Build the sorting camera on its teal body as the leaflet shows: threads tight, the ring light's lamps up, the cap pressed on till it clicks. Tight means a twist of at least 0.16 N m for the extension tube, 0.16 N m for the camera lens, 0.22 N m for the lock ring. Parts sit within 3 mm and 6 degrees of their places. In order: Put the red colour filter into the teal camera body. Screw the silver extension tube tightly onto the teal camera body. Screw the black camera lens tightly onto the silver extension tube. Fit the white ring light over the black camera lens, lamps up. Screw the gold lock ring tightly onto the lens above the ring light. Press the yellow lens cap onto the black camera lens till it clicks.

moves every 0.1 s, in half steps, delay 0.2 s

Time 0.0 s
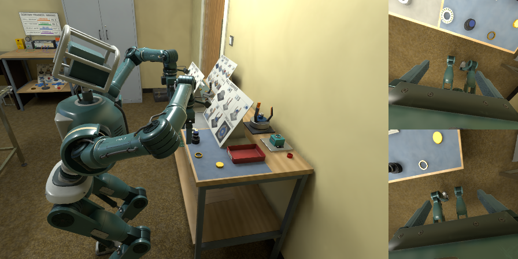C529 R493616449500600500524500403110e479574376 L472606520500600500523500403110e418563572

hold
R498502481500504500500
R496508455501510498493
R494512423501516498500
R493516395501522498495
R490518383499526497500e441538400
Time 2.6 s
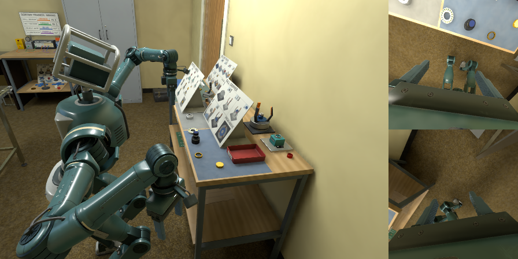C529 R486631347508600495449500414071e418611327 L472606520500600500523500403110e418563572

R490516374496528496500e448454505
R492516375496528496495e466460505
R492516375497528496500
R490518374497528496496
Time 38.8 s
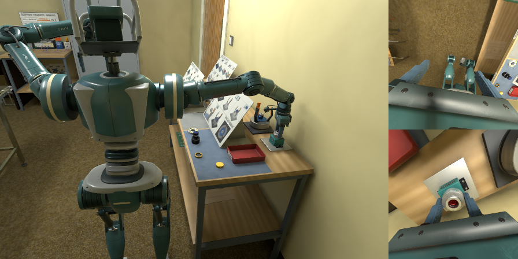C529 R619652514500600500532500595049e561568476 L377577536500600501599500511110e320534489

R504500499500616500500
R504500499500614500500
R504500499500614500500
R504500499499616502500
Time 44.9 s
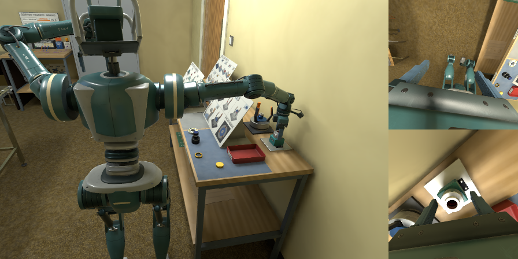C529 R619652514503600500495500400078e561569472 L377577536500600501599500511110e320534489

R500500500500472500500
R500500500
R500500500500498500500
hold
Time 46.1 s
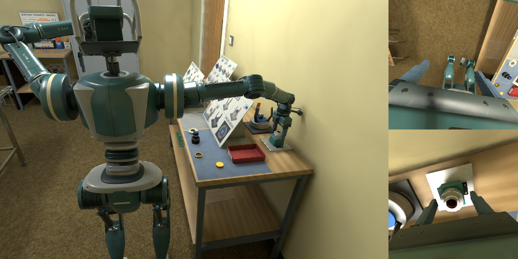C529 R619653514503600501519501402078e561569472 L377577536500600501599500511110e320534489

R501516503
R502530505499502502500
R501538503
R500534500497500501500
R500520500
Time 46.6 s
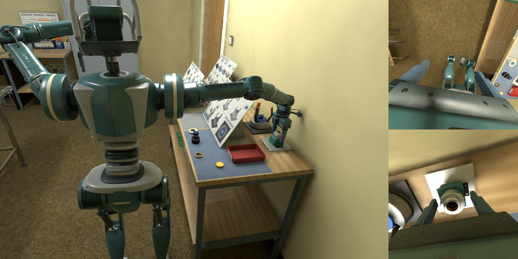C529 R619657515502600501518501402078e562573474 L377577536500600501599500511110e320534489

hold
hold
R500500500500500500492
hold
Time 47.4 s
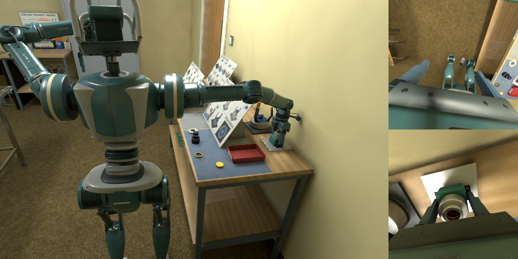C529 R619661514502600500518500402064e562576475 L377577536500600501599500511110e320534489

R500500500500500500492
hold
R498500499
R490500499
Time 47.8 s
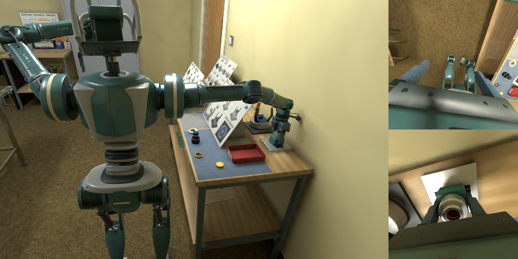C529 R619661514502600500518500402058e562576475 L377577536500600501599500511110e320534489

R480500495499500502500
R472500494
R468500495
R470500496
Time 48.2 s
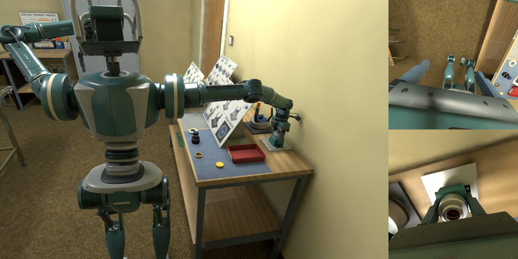C529 R618661514502600500518499402058e562572473 L378577536499600500599500511110e320534489

R472500496
R478500496
R485500499499500502510
R489500500501502503510
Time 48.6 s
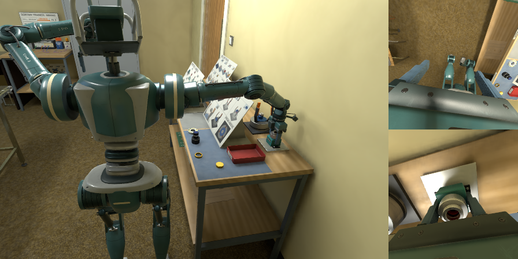C529 R614660513502600500518499402058e561568472 L377577536500600500599500511110e320534489

hold
R498498499500500500500
R500498500
R500484500
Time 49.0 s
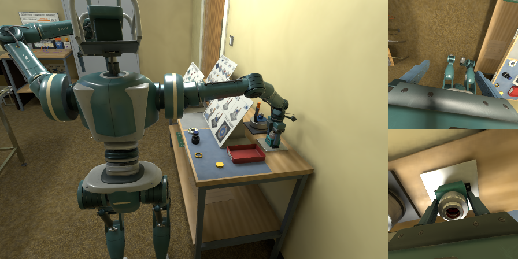C529 R612660513501600500517500402067e561568471 L377577536500600501599500511110e320534489

R500470500
R500464500
R500468500
R500482500
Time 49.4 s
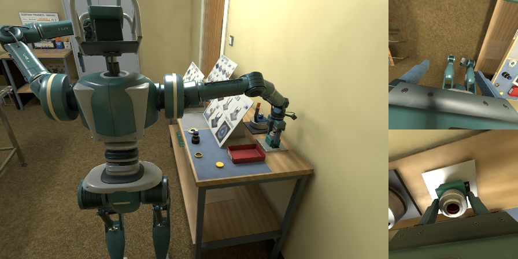C529 R612656513501600500518500402067e561564470 L377577536500600501599500511110e320534489

R500492500
hold
hold
hold
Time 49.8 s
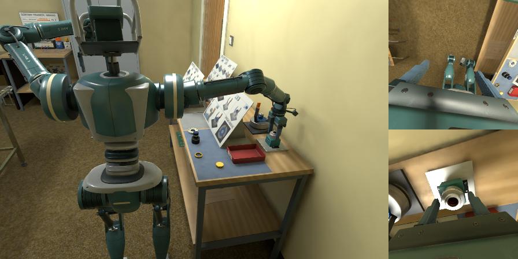C529 R612652513501600500518500402067e560563469 L377577536500600501599500511110e320534489

R504498499500482500496
R506496500500464500500
R506496500499462502495
R504498499499468502494
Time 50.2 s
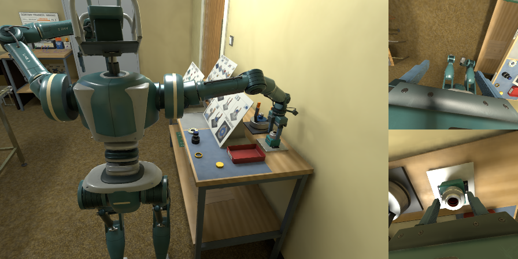C529 R613652513501600500531500405063e561563469 L377577536500600501599500511110e320534489

R504498501500480500494
R502500501500494500494
R500500500500500500494
R500500500500500500494
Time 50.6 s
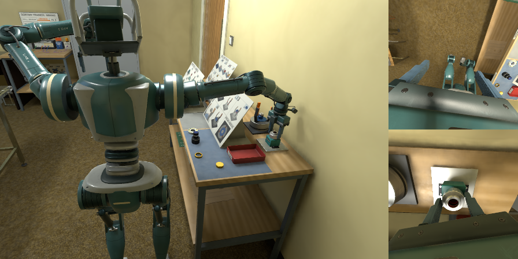C529 R614652513500600500545500411051e561565470 L377577536500600501599500511110e320534489

hold
hold
R500500500500500500494
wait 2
R500500500500546500500
R500500500500592500500
R500500500500608500500
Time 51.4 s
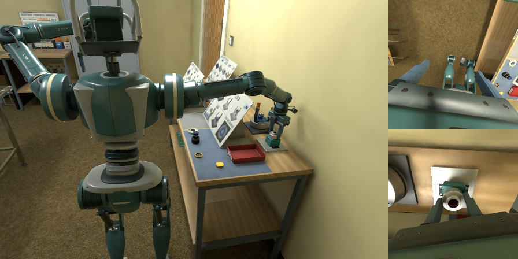C529 R614652513500600500541500409049e561564470 L377577536500600501599500511110e320534489

R500500500500608500500
R499500502500608500500
R499500502500608500500
R499500502502608501500
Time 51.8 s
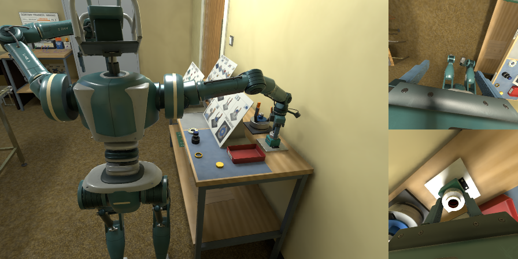C529 R614652513500600500462500408049e560563471 L377577536500600501599500511110e320534489

R499500502502610501500
R499500502502608501500
R499500502502608501500
R499498504502608501500
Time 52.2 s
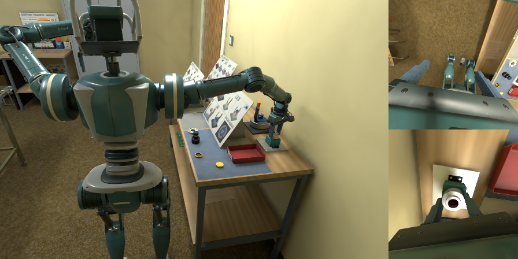C529 R613652513500600500406500465049e560561473 L377577536500600501599500511110e320534489

R501498504501608503500
R501498504501608503500
R501498504502608501500
R501498504502608501500
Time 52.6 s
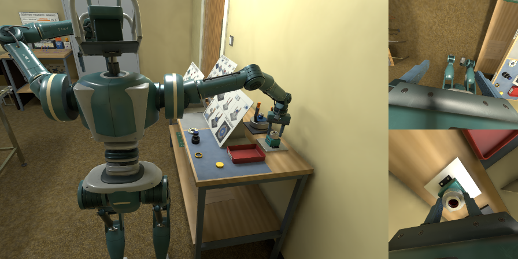C529 R613652513500600500411500545049e559560476 L377577536500600501599500511110e320534489

R501498504502608501500
R501498504502608501500
R501498504502608501500
R501498504502608501500
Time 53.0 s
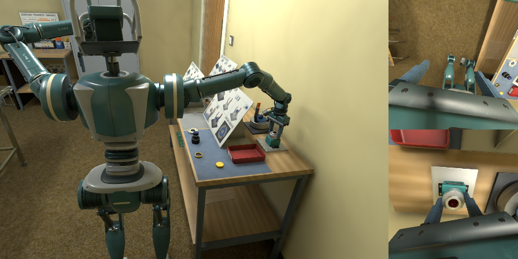C529 R613652513500600499473501596049e558558479 L377577536500600501599500511110e320534489

R501498504502608501500
R501498504502608501500
R501498504502608501500
R500498506502610501500
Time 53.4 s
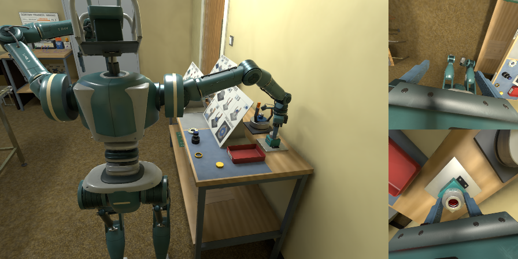C529 R613652513500600499552501585049e557557483 L377577536500600501599500511110e320534489

R500498506503610499500
R500498506503608499500
R500498506502608501500
R500498506502608501500
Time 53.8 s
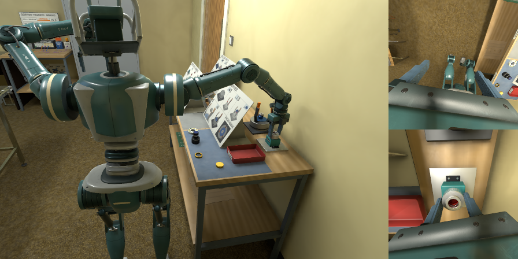C529 R613652512500600499598500519049e555556488 L377577536500600501599500511110e320534489

R500498506503600499500
R498498506503562499500
R498498506502522501500
hold
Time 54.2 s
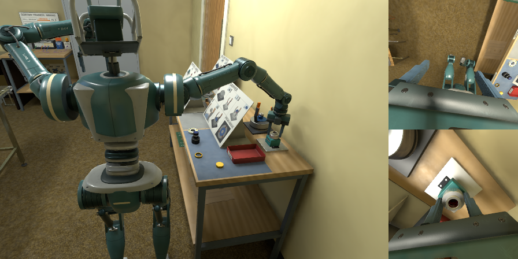C529 R614652512500600499585499447049e553556492 L377577536500600501599500511110e320534489

hold
R498498506502500501510
hold
hold
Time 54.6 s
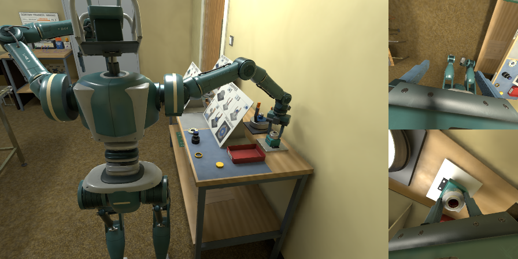C529 R614652512500600499582499443049e553556492 L377577536500600501599500511110e320534489

hold
R500500500500492500500
R500500500500454500500
R501500498500412500500
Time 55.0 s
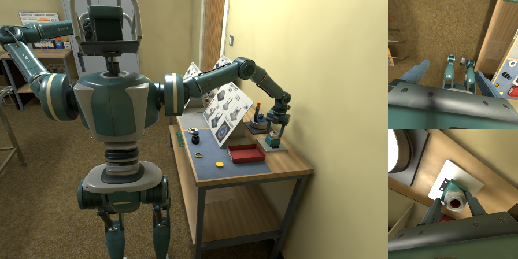C529 R613652513500600500583500444059e553555492 L377577536500600501599500511110e320534489

R501500498501394498500
R501500498499392497500
R500500500498392499500
R500500500498392499500
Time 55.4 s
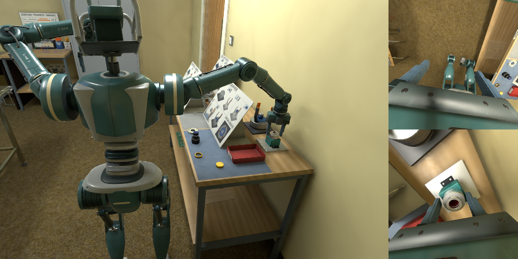C529 R613652513500600501600500505059e555555487 L377577536500600501599500511110e320534489

R501500498501394498500
R501500498501392498500
R501500498500392500500
R500500500498394499500
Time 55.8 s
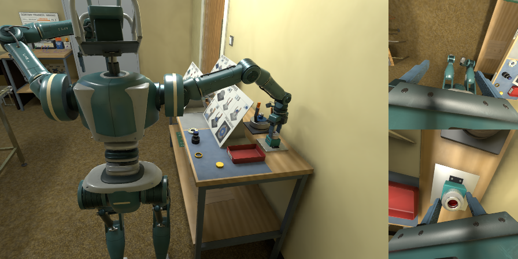C529 R613651513500600500564500577059e557557482 L377577536500600501599500511110e320534489

R500500500498392499500
R500500500500392500500
R501500498501392498500
R501500498501390498500
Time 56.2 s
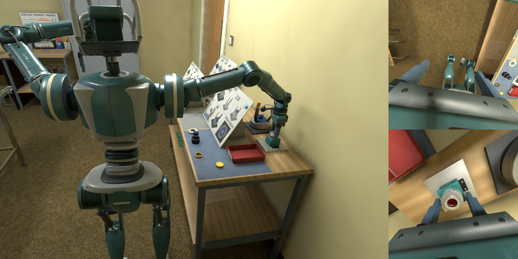C529 R613652513500600500487500599059e558559478 L377577536500600501599500511110e320534489

R500500500500392500500
R500500500498392499500
R500500500500392500500
R501500498500392500500
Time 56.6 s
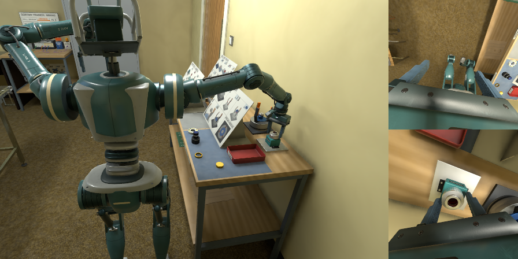C529 R613652513500600500418500558059e559560475 L377577536500600501599500511110e320534489

R501500498501392498500
R500500500501392498500
R500500500500392500500
R500502500498390499500
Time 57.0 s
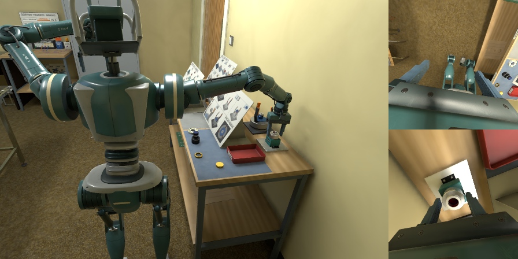C529 R613651513500600500402500479059e560562472 L377577536500600501599500511110e320534489

R500502500498392499500
R498500499500394500500
R501500498500392500500
R501500498501400498494
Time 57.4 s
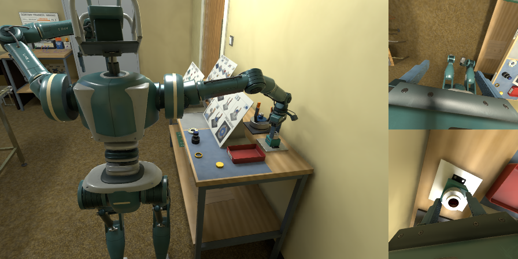C529 R613652513500600499450500414059e560563471 L377577536500600501599500511110e320534489

R500500500500438500500
R500498500500478500500
R500500500
hold
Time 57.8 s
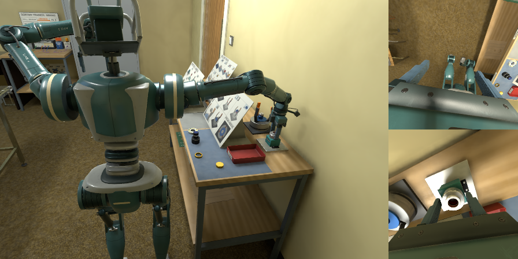C529 R613651513500600500506500400059e561564470 L377577536500600501599500511110e320534489

hold
R500500500500500500494
hold
R500500500500500500494
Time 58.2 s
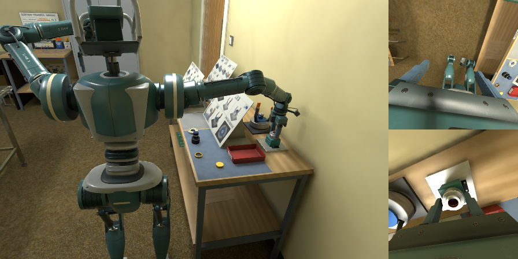C529 R613651513500600500506500400050e561564470 L377577536500600501599500511110e320534489

hold
R500500500500508500500
R500500500500546500500
R500500500500586500500
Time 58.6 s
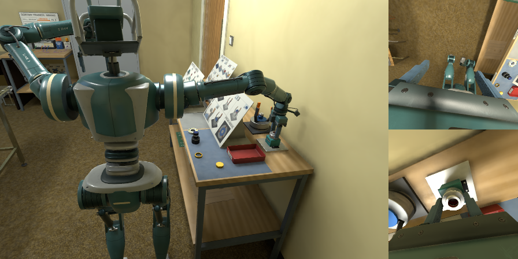C529 R613651513500600500505500400050e561564470 L377577536500600501599500511110e320534489

R500500500499606502500
R500500500499608502500
R499500502500608500500
R499500502500608500500
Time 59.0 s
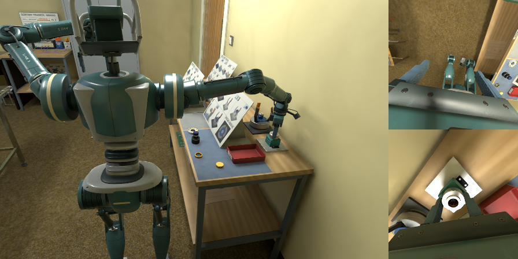C529 R613652513500600500444500417050e560563471 L377577536500600501599500511110e320534489

R499500502502608501500
R499500502502608501500
R499500502501608503500
R499500502501608503500
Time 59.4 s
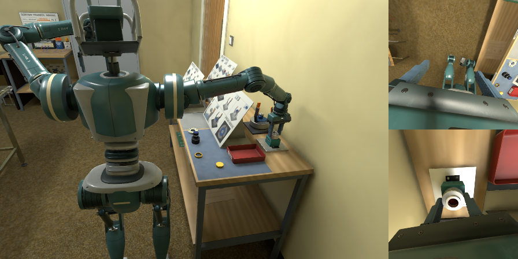C529 R613652513500600500401500485050e560561473 L377577536500600501599500511110e320534489

R501498503501608503500
R501498503501608503500
R501498504502608501500
R501498504502608501500
